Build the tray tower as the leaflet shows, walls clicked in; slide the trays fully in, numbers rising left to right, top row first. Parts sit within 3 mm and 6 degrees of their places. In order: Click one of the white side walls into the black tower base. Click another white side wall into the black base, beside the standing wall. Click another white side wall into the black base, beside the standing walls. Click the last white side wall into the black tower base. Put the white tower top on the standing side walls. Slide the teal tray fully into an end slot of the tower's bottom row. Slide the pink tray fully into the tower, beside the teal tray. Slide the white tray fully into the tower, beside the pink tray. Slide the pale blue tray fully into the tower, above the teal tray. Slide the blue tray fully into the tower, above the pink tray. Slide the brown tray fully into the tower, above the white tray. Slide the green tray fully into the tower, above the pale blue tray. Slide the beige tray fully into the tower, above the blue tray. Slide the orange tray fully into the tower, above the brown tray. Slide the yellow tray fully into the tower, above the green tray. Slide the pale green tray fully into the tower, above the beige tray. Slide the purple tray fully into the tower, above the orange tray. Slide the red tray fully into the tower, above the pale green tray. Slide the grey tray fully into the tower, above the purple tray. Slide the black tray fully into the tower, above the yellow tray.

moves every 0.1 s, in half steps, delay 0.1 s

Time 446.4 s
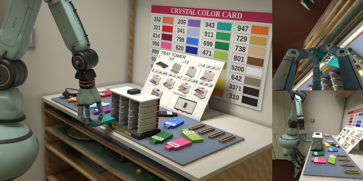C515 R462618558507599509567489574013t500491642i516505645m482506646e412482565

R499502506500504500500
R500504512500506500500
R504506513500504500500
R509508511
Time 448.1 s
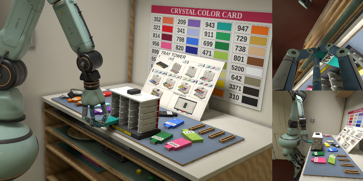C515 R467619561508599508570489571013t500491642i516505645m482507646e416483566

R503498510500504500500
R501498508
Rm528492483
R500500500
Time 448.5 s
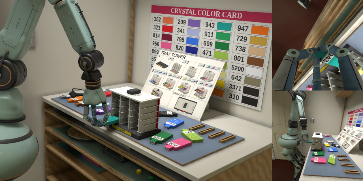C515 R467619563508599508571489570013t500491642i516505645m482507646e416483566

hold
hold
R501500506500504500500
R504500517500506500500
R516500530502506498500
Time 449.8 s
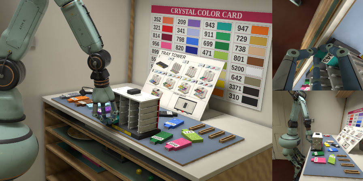C515 R475620573510599509575487565014t500491642i516506645m482506646e420485569

Rt500505497i476491485m525490485
R502500502t500502499i488497495m512497495
R505500505t500499500i500501500m500501500
R507500505t500498500i502502500m498502500
R505498505t500496500i503502500m497503500
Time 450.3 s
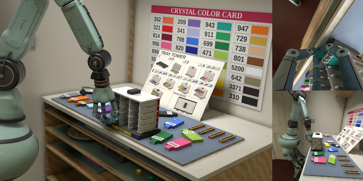C515 R476620574510599509575486565016t500490643i516506646m481506646e420485569

R504498503t500489502i506505500m495505500
R504500503t500488503i506506500m495506500
R497502494500500498500t500490503i504505501m498504501
R487504480503500496500t500494502i501503501m501502501
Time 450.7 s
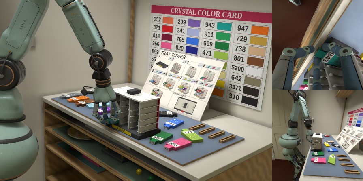C515 R477620575510599509575486565031t500480644i522510646m476511646e421486569

R480504471
R478502471503500496500t500498501
R486500482
R495500493
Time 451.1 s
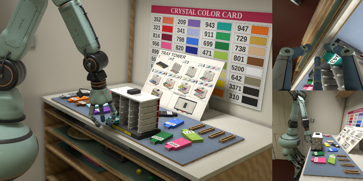C515 R473620570513599511574483565036t500475646i523513647m477513647e419485567

hold
hold
R509500491502500498500
R519500482
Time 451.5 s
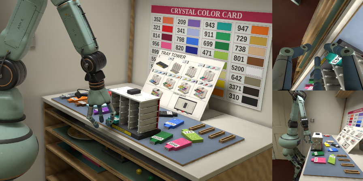C515 R473620569513599511574483565037t500474647i523513647m477513647e418484567

R523502491502498498500
R526502505
R524500515500500500500
R520498519
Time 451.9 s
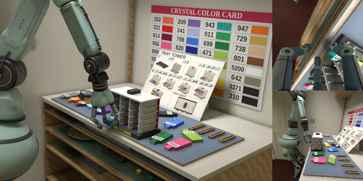C515 R477621567514598513574481565037t500474647i523513647m477513647e421486566

R514500514
R509500507
R504500503
R502500502
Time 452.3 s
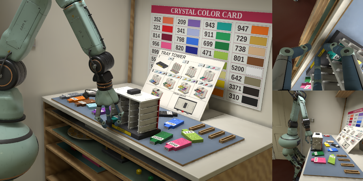C515 R480620570514598513574481565036t500474647i523512646m477513647e423486567

hold
Ri501503501
R500500498
R499500494i501504501
R498498484
R509498463498498502500i501503500
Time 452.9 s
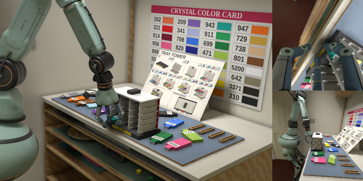C515 R481620570514598513574481565036t500474647i523513647m477513647e423486567

R526500443496496501500i500500499
R551504422496494503500i500499500
R569506410493490505500
R585500406491484505500i500499500
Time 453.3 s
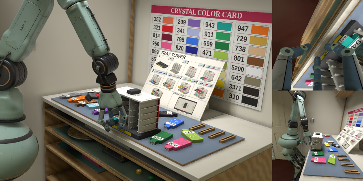C515 R486620558512599512572483567037t500474647i523514647m477513647e428488563

R593494411489480505500
R601486423489478505500
R609482438489482507500
R614484451491500507500
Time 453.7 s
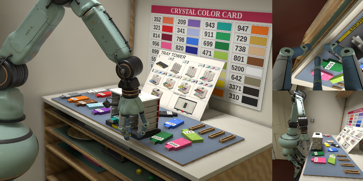C515 R506619538506600507562490578037t500474647i523513647m477513647e441497554

R610490464491518507500
R590500478493528505500
R566510489496528501500
R537514495498520500500
